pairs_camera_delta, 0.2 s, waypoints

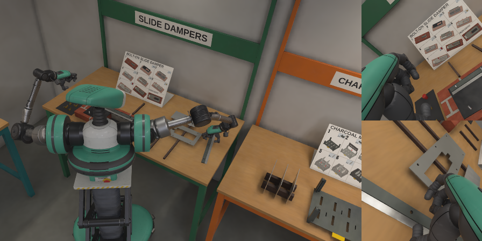R 191 135 1937, -9 75 66, -95 -25 16, 29, tips 16 17 107, 16 77 108, 6 44 74, -10 40 66, -21 39 60. L -662 -215 1816, 12 53 84, -55 74 -39, 28, tips 16 -17 107, 16 -77 108, 6 -43 74, -10 -40 66, -22 -39 59. Base. Camera 1397, 8 -75 -66

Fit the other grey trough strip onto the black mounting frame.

R: position x=-2 y=+9 z=+7 rotation rx=+0.0 ry=+0.1 rz=+0.0 thumb thumb_x=+0 thumb_y=+0 thumb_z=+0 index index_x=+0 index_y=+1 index_z=+0 middle middle_x=+0 middle_y=+0 middle_z=+0 ring ring_x=+0 ring_y=+0 ring_z=+0 little little_x=+0 little_y=+0 little_z=+0 | L: position x=+0 y=+0 z=+0 grip=+1 thumb thumb_x=+0 thumb_y=+0 thumb_z=+0 index index_x=+0 index_y=+0 index_z=+0 middle middle_x=+0 middle_y=-1 middle_z=-1 ring ring_x=+0 ring_y=+0 ring_z=+0 little little_x=+0 little_y=+0 little_z=+0 | base forward=+0 left=+0 turn_left=+0.0
